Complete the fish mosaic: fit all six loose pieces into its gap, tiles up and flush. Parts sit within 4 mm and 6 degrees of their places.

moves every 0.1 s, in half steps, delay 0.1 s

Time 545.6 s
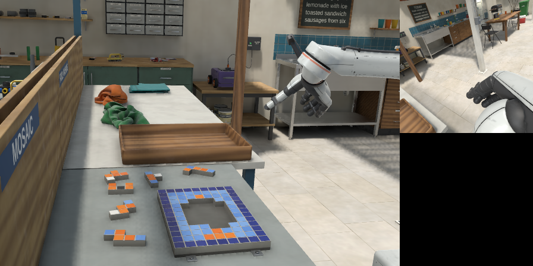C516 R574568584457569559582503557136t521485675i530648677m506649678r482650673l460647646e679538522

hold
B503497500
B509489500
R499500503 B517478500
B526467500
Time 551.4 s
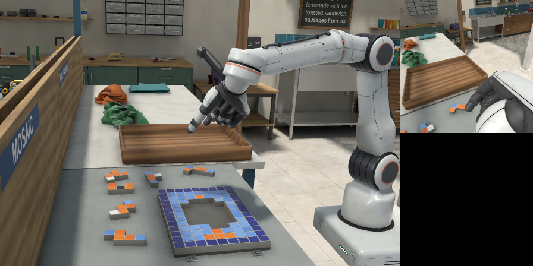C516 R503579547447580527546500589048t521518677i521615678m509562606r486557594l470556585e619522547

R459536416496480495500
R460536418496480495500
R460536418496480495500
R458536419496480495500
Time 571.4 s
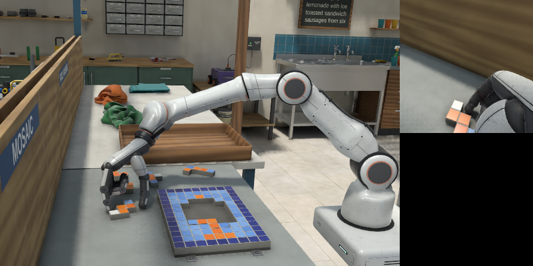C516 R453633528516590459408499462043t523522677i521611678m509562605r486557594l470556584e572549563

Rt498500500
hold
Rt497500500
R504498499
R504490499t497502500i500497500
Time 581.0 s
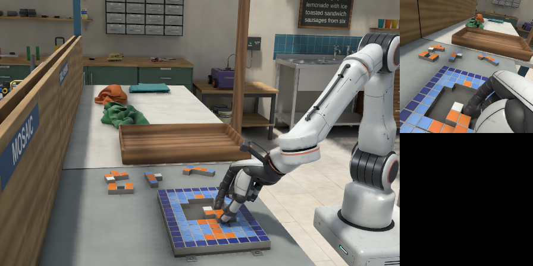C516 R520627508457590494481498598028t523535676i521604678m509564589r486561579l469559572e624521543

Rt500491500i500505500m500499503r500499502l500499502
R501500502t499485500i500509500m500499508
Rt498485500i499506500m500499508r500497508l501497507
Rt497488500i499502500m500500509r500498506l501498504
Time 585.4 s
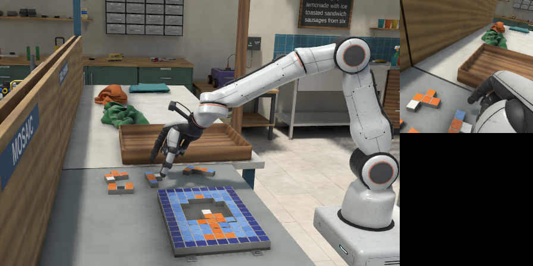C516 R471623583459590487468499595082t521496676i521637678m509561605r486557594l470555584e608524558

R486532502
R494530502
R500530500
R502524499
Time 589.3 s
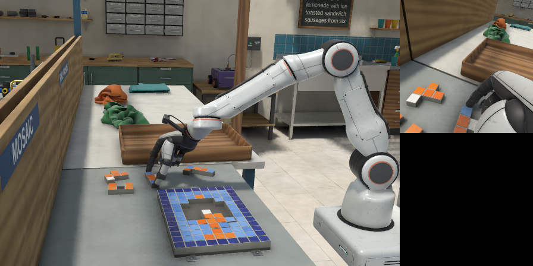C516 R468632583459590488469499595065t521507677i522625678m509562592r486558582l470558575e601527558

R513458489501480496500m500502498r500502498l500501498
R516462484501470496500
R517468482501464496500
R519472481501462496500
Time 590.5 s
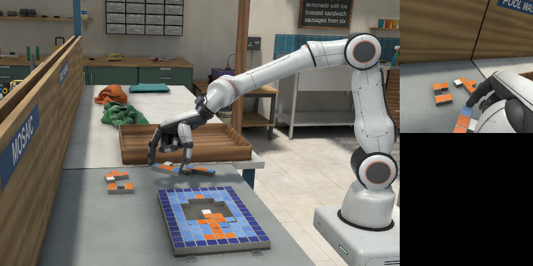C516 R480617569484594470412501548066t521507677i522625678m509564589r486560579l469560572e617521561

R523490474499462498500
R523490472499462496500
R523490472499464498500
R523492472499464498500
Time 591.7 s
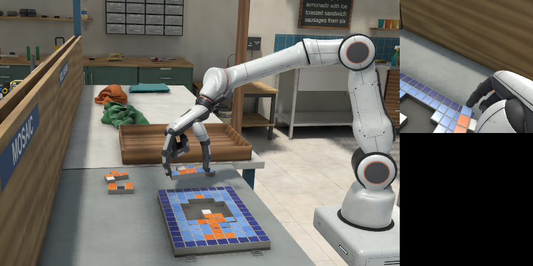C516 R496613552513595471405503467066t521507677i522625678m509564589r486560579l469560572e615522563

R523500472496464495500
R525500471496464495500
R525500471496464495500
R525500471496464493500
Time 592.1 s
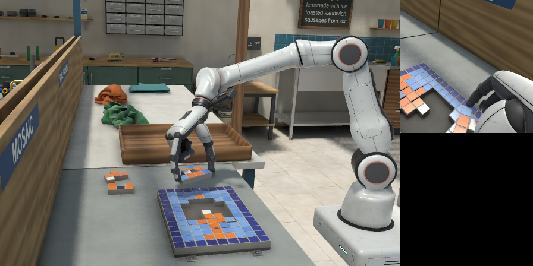C516 R501613546522594475418504443066t521507677i522625678m509564589r486560579l469560572e610524563

R524502469496464493500
R523502472496464493500
R525502471498462492500
R523502472498464492500
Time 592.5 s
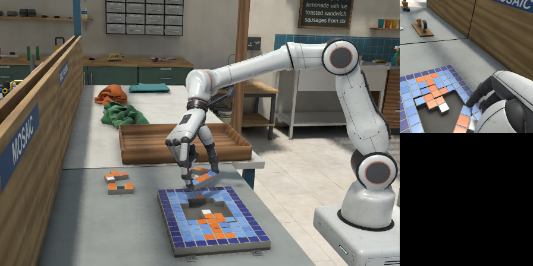C516 R506613540532593481437505422066t521507677i522625678m509564589r486560579l469560572e603526564

R524504469498464492500
R524506469497464490500
R524506469497466490500t503532498r499501500
R523506472499466490500
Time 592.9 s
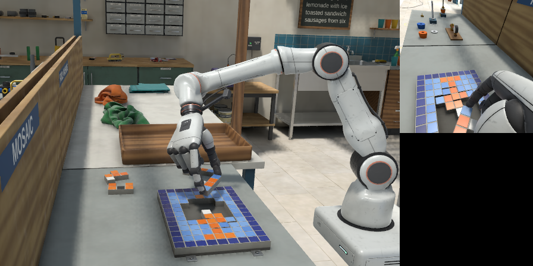C516 R512615533540591489461506408066t521507677i522625678m509564589r486560579l469560572e596530562

R525506471499464490500
R524508469499464490500
R524512469501464491500
R523514472501464491500
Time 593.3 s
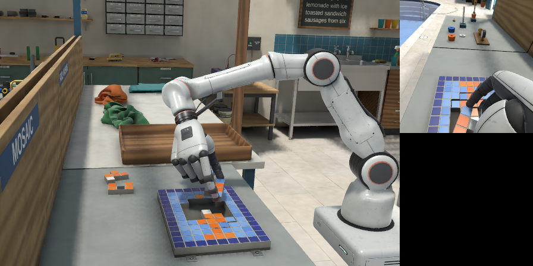C516 R517616528546589501488507401066t522507677i522625678m509564589r485561580l469560572e588534559

R521518473501466489500
R518520476501468489500
R512518484502474493500
R506514494503482495500
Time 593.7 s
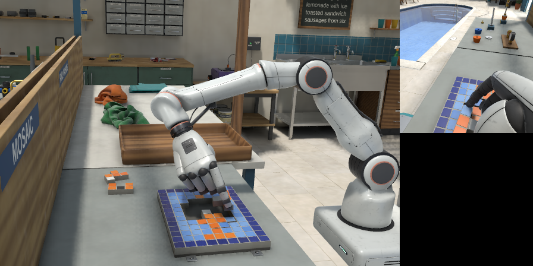C516 R521620523550586513511508401066t522507677i522625678m509564589r485561580l469560572e581539554

R504506499
hold
hold
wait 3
R503498503
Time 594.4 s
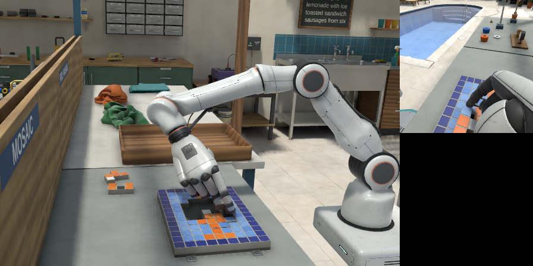C516 R522622522550585518519509402066t522507677i522625678m509564589r485561580l469560572e579542552

hold
hold
hold
R499502503
R495508506501498502500
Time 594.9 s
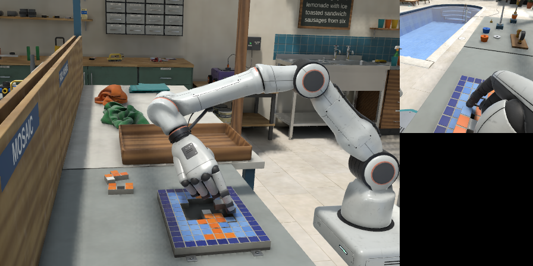C516 R522622523550585518519509402066t522507677i522625678m509564589r485561580l469560572e579542552

R497512505
R501510502501500502500
R502506499
R501502496t501532498
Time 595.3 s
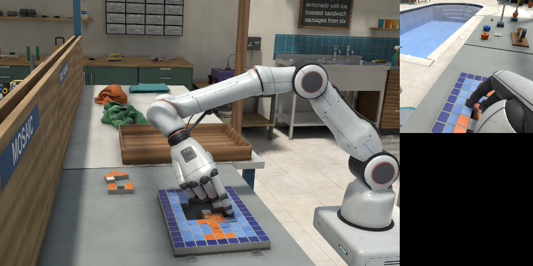C516 R521625523549585518520510402066t522507677i522625678m509564589r485561580l469560572e578542552

R499500490
R498500488498500501500
R503502495495500504500
R505502503492500507500
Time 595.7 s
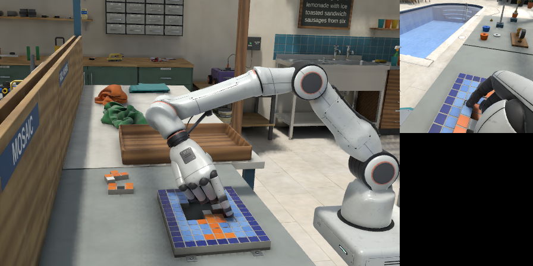C516 R520625521549585518520509402066t522507677i522625678m509564589r485561580l469560572e578543551

R506500506490500507500
R504502507490500507500
R505504509488500508500
R504504507490500507500
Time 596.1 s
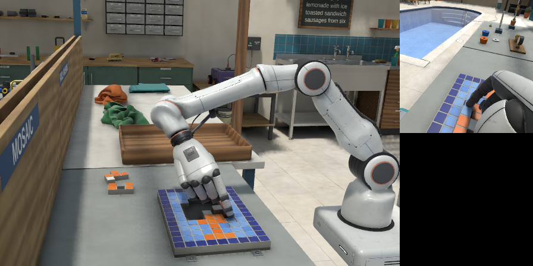C516 R521626522544589511520503402066t522507677i522625678m509564589r485561580l469560572e580541553

R506502505493502504500
R503500501
hold
hold
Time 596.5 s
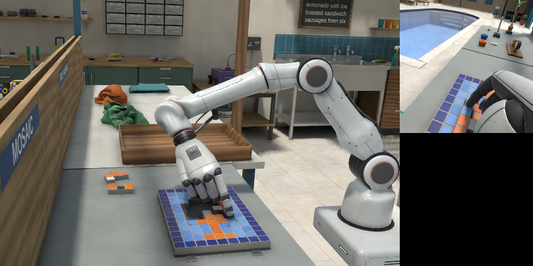C516 R521627522542591507519499402066t522507677i522625678m509564589r485561580l469560572e582539554

Rt500524499i501476499
Rt500508500i500492500
Rt500499500i500501500
Rt500499500
Rt500498500i500501500
Rt500498500i500502500
Rt500494500i500506500m500499502r500499502l500499502
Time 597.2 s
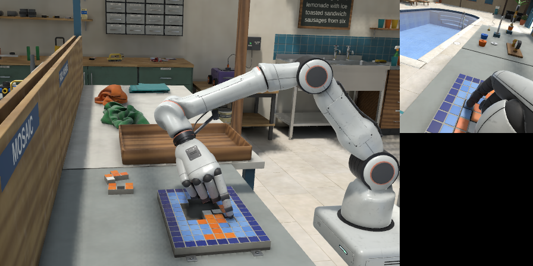C516 R521627522542590507519499402069t522505677i521626678m509564589r485561580l469560572e582539554

Rt499489500i500510500m500499508r500498506
Rt499492500m500497510r500498505l501497507
Rt499497500m500499510r500498509l502496506
Rm500500507l501498507
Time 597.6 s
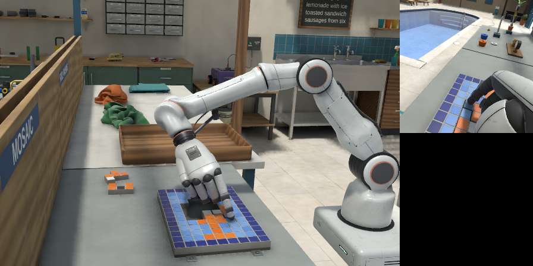C516 R521627522542590507519499402083t522495677i521637678m509562597r485559585l469558575e582539554

Rt500501500m500501505r500499506l501499505
hold
Rr500500502l501500502
Rm500500501
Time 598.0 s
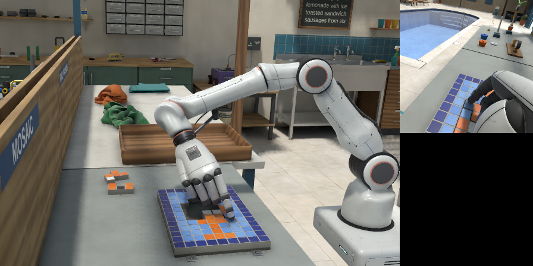C516 R521627522542590507519499402083t521496677i521637678m509562605r486557593l470555584e582539554

R503496501
R502488508500508500500l500500501
R502478518501518502500
R500472534499526504500
R500472548499534503500
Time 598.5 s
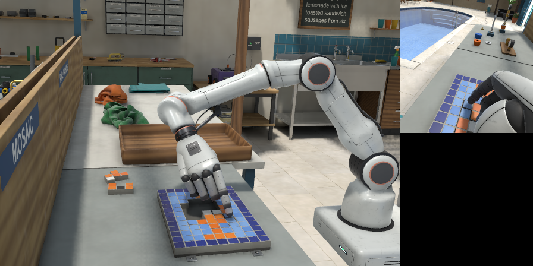C516 R521624525542591504510499401083t521496677i521637678m509562605r486557594l470555585e584537556

R499476557499538503500
R499482557501536504500
R499486557501536504500
R500488559501536504500
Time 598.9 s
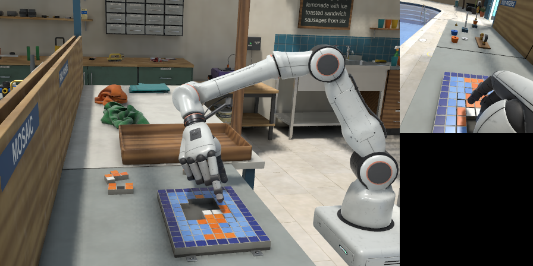C516 R520620534540591493485499401083t521496677i521637678m509562605r486557594l470555585e593531562

R500490559501536504500
R501490556501536504500
R500492559501536504500
R500492559503536503500
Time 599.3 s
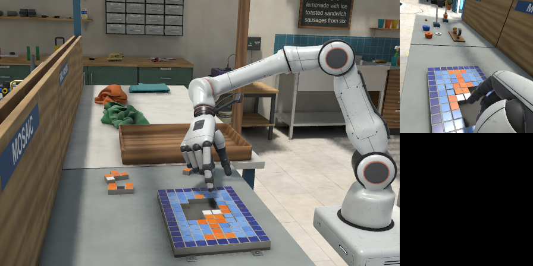C516 R519618547535592482458498409083t521496677i521637678m509562605r486557594l470555585e602527566

R500494559503536503500
R501494556503536503500
R501496558503536503500
R501496556505536503500
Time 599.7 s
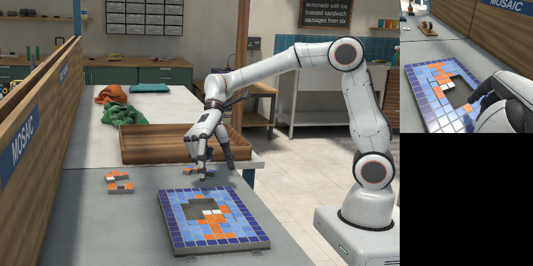C516 R518617559527593474434498425083t521496677i521637678m509562605r486557594l470555585e610524568

R499496557505536503500
R498496555503536503500
R500498554503536503500
R501500556505536503500
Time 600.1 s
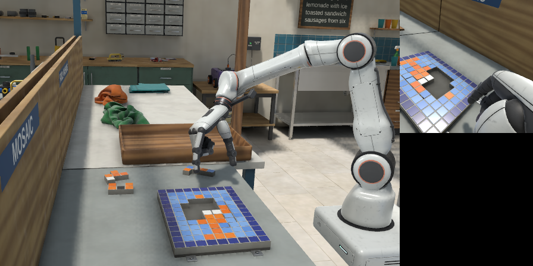C516 R517616573516594469414498449083t521496677i521637678m509562605r486557594l470555585e617522568

R498500555504536501500
R498500555504538501500
R498500555505538503500
R498500553507536502500
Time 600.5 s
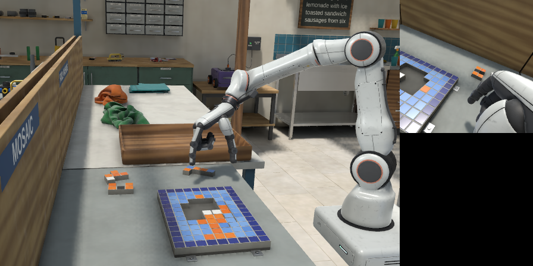C516 R516617586507594468403499476083t521496677i521637678m509562605r486557594l470555585e623521567

R498502553506536500500
R497502551504536501500
R496504554504536501500
R496506554506536500500
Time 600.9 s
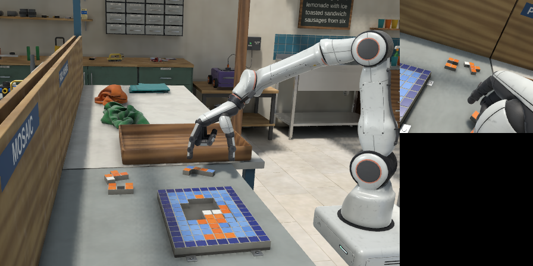C516 R515617596499595469400499500083t521496677i521637678m509562605r486557594l470555585e627520565

R493506552506536500500
R492508549504536501500
R492514536504530499500
R492514521504520499500
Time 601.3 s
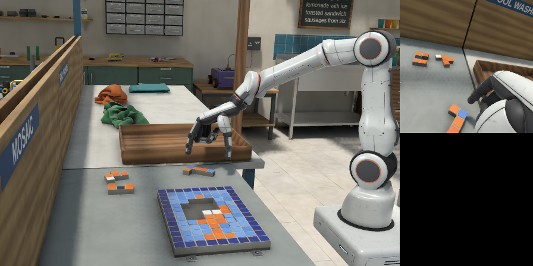C516 R513619609490596473405499531083t521496677i521637678m509562605r486557594l470555585e629520564

R494508508504510501500
hold
hold
R501500497
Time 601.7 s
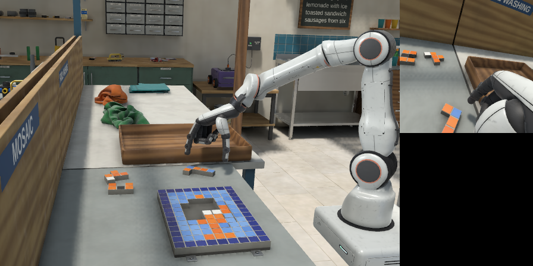C516 R512621612488596475407498537083t521496677i521637678m509562605r486557594l470555585e629520564

hold
R493508492
R483520480500502500500
R480532475
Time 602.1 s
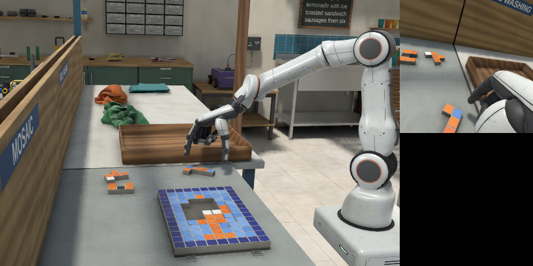C516 R510622610488596475407498537083t521496677i521637678m509562605r486557594l470555585e629520564

R484534482500502500500
R491534490
R499532496
R501528497
